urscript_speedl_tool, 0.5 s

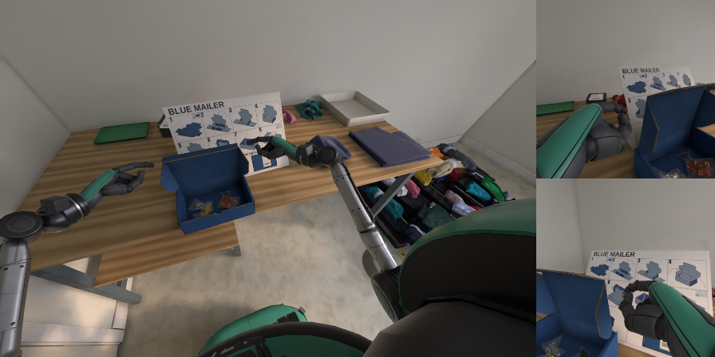R -19 389 439, -75 66 -4, -38 -39 84, 0, tips 33 78 95, 29 110 121, 6 40 64, -10 38 59, -22 37 54. L -327 397 323, 61 68 41, 21 36 -91, 0, tips 33 -78 95, 29 -110 121, 5 -41 64, -10 -38 58, -22 -38 55. Base. Head -20 42. Camera 1329, 2 74 68, 100 -3 0

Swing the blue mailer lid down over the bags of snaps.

speedl(in_tool([0.024, 0.034, -0.027, 0.03, 0.14, -0.72]), a=5) # right
rq_move(255) # right
set_thumb([0.000, 0.000, 0.000]) # right
set_index([0.000, 0.000, 0.000]) # right
set_middle([0.000, 0.000, 0.000]) # right
set_ring([0.000, 0.000, 0.000]) # right
set_little([0.000, 0.000, 0.000]) # right
speedl(in_tool([0.028, -0.034, -0.030, 0.02, 0.11, 0.71]), a=5) # left
rq_move(255) # left
set_thumb([0.000, 0.000, 0.000]) # left
set_index([0.000, 0.000, 0.000]) # left
set_middle([0.000, 0.000, 0.000]) # left
set_ring([0.000, 0.000, 0.000]) # left
set_little([0.000, 0.000, 0.000]) # left
set_base([0.000, 0.000, 0.000])
set_head([0.00, 0.00])
